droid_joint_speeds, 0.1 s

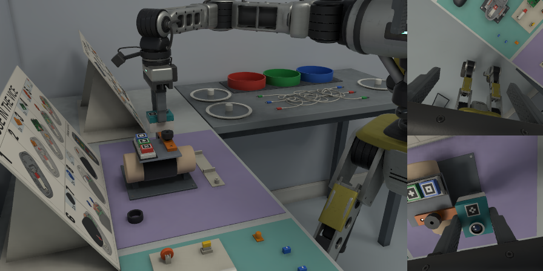R joints 89 79 -87 98 -90 91 -137, 406 -433 140, 0 0 -100, -39 -92 0, 45. L joints 142 32 -109 94 -47 98 -122, 382 131 391, 0 0 -100, 0 -100 0, 110. Torso joints 341. Base. Camera 888 267 454, -61 -68 -41, -74 67 -1

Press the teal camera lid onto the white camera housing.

[-0.05, 0.00, -0.02, 0.00, -0.02, -0.07, 0.00, 0.68, 0.00, 0.00, 0.00, 0.00, 0.00, 0.00, 0.00, 0.00, -0.001, 0.000, 0.000, 0.00]
